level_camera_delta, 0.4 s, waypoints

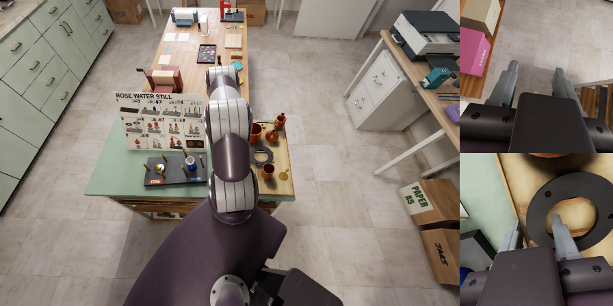R -24 849 485, 1 100 0, 100 -1 -3, 44. L -563 633 -157, -70 71 0, -1 -1 100, 52. Base. Head -55 60. Camera 877, 0 87 50, 100 0 0

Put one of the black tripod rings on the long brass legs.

R500500500500500500460 L500500499 B500500500
